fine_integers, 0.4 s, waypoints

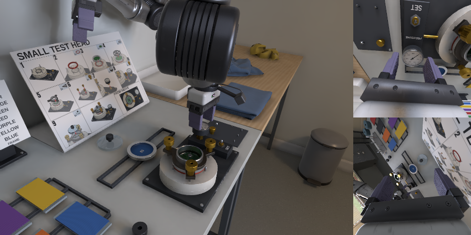R 375 42 315, 3 54 -84, 37 -79 -50, 94. L 38 162 99, 0 0 -100, 68 74 0, 58. Base. Camera 204 797 464, -13 -87 -49, -99 11 6
37485,4236,31464,-25322,-4732,-1744,9400,3776,16168,9937,-11418,-29224,-15,5810,0,0,0

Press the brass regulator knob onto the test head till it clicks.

37485,4239,31488,-25327,-4730,-1747,9400,2740,14864,10782,2640,-31328,4,3410,-9,-7,1
